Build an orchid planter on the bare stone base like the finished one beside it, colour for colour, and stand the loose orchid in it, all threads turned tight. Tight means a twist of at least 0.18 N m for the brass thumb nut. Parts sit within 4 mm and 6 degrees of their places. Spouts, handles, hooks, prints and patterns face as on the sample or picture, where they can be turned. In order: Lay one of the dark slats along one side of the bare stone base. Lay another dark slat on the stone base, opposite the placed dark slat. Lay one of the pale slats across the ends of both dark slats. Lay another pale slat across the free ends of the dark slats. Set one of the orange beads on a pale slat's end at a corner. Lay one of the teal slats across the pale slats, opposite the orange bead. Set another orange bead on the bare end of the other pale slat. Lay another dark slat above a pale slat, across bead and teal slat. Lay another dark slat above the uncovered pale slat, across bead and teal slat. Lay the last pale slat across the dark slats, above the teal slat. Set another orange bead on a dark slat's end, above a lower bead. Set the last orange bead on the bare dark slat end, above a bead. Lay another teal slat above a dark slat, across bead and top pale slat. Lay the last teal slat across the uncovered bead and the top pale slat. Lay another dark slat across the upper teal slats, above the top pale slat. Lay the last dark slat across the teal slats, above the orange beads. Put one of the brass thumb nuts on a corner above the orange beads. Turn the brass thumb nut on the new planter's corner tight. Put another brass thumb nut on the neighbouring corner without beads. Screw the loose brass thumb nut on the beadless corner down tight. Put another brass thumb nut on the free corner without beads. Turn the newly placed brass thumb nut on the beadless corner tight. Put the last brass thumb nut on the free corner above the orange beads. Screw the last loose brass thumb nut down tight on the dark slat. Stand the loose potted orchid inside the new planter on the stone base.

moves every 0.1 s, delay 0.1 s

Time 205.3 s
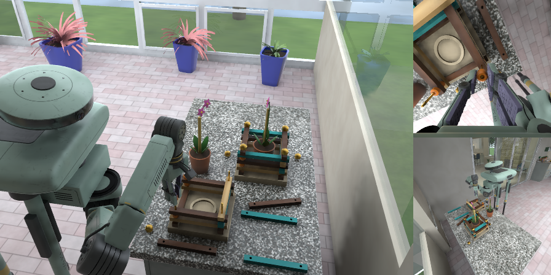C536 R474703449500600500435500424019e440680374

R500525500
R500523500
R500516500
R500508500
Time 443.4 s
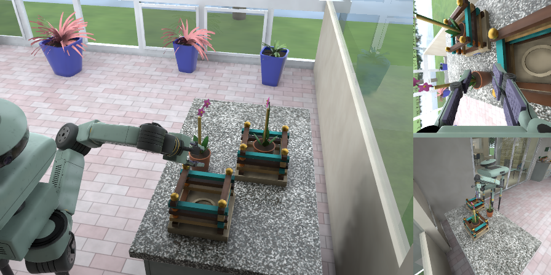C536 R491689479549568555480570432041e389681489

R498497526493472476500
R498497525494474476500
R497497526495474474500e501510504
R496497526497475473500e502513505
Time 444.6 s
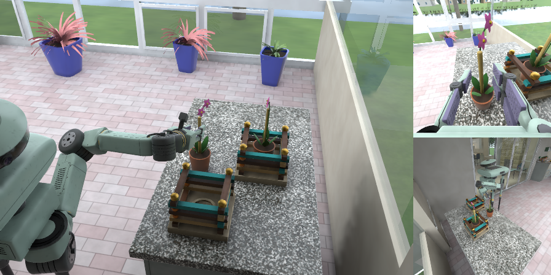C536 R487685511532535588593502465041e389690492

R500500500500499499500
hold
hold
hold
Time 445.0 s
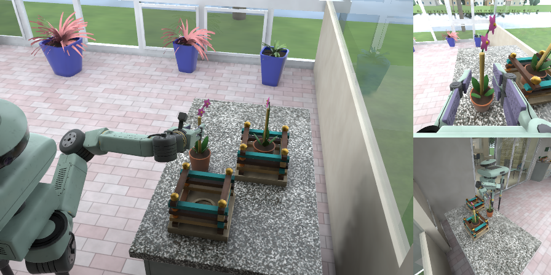C536 R487685511531534589594500467041e389690492

hold
hold
R500500499
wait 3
R502503507
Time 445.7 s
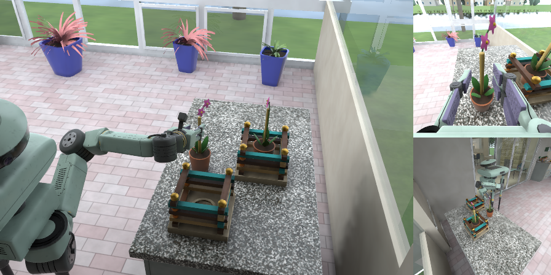C536 R487685511531534589594500467041e389690492

R504505514
R507509522
R508510526
R507509524
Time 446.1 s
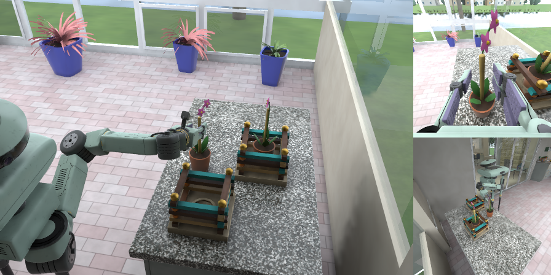C536 R489687516531534589594500467041e389692493

R505506517
R503504510
hold
hold
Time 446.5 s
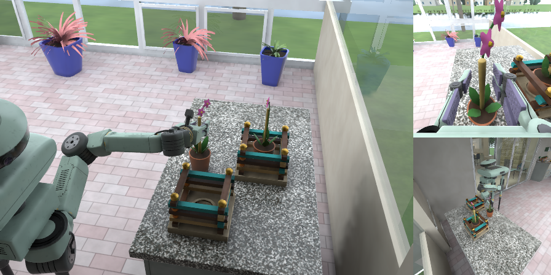C536 R492690524531534589594500467041e389695494

R500500500
hold
hold
R500500500500500500469
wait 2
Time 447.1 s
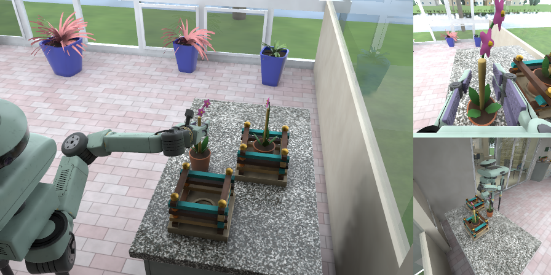C536 R492690524531534589594500467040e389695494

hold
hold
hold
hold
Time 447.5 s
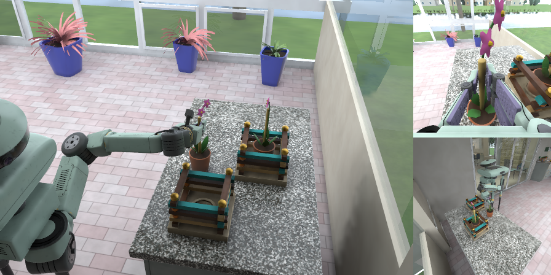C536 R492690524531534589594500467011e389695494

R500500500500500500497
hold
hold
R500498500
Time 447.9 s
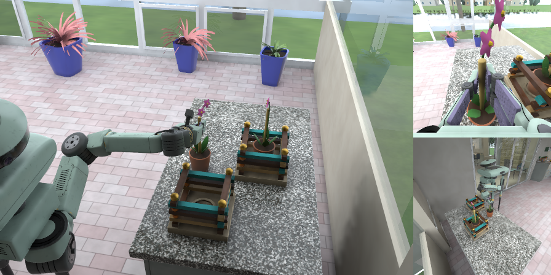C536 R492690524531534589594500467011e389695494

R500491500
R500482499500501500500
R502472495500504500500
R505466491501507500500
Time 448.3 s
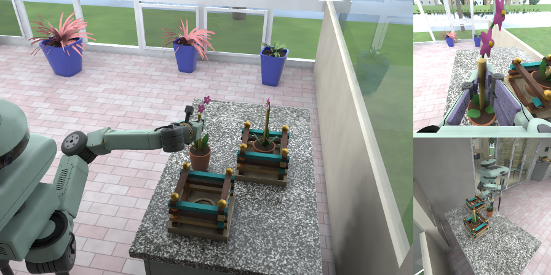C536 R492685524532535588594500465011e390693493

R509466485501512500500
R511469481500517500500
R511473480500519500500
R510476480501519499500
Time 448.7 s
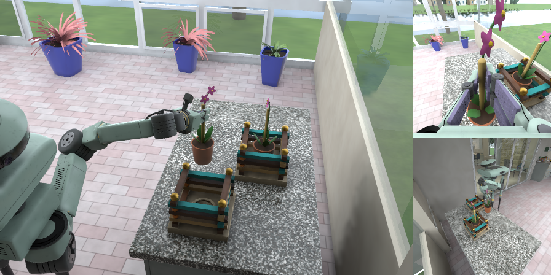C536 R495673518546535582587500451011e388690492

R509480481501519499500
R508481482501519500500
R507481482501519500500
R506483483500519500500
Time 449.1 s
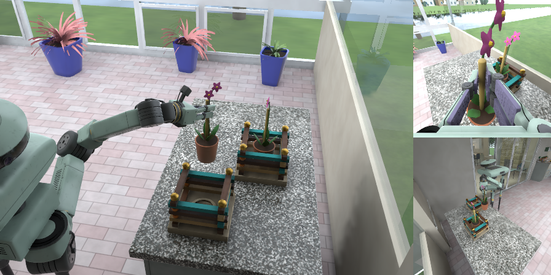C536 R499664510567535565570501428010e386692493

R505484483500519499500
R505485483500519499500
R504486483500519500500
R503486483501519500500
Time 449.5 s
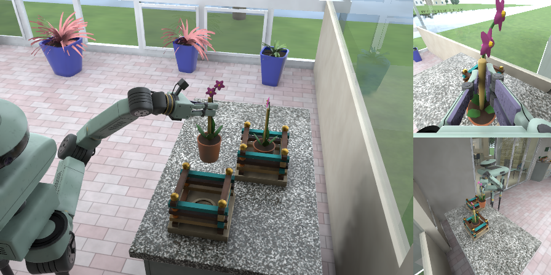C536 R501656501584535541544500410010e385696494

R502487484501520499500
R502488484500520499500
R501489484500519500500
R500489484501518500500
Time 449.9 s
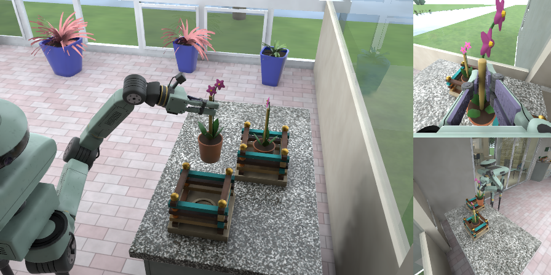C536 R502651494593534515516500401010e388700495

R499489484500518500500
R500490484500519500500
R499490484500520499500
R499490485500519499500
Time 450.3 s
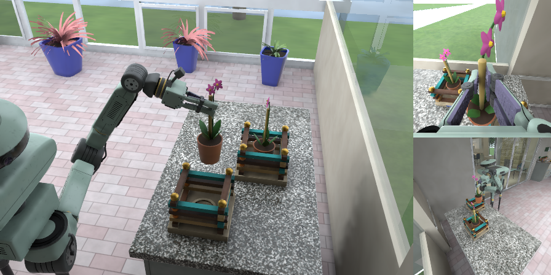C536 R502647488593535492491500400010e394701495

R498490485500518500500
R498490484500519500500
R498491484500519499500
R498492485500519499500
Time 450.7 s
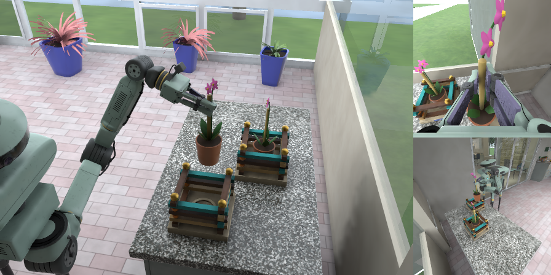C536 R500643481586535463460500408010e403700494

R497493484500519500500
R497494484500518500500
R497495485500519500500
R497498486500519499500
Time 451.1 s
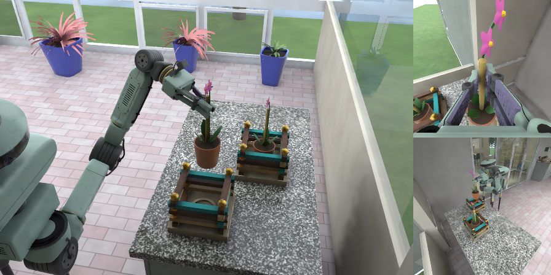C536 R499640475574534442439500421010e412697491

R496502485500519499500
R496506485500518500500
R496510486500519500500
R496514487500518500500
